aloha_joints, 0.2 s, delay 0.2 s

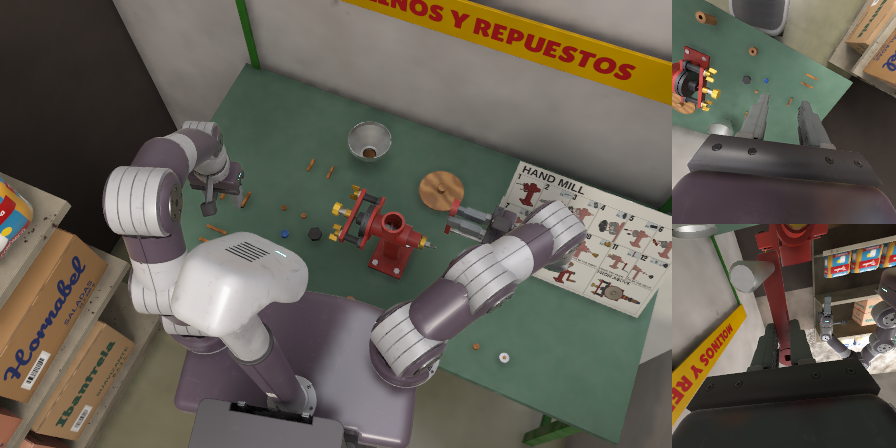R joints 46 61 24 80 -121 -98 12, 395 -267 280, 25 97 0, -97 25 -1, 20. L joints 6 -5 16 127 0 42 -5, 314 212 384, -1 1 -100, 0 100 1, 42. Torso joints 816. Base. Camera -197 -153 1515, 39 10 -91, 17 -98 -4
[0.097, -0.084, 0.282, 2.219, -0.006, 0.733, -0.092, 0.45, 0.807, 1.070, 0.418, 1.395, -2.109, -1.706, 0.215, 0.21, 0.816, 0.000, 0.000, 0.000]

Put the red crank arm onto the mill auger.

[0.110, -0.073, 0.283, 2.211, -0.002, 0.731, -0.108, 0.45, 0.799, 1.067, 0.419, 1.399, -2.101, -1.705, 0.217, 0.00, 0.816, -0.042, -0.024, 0.000]
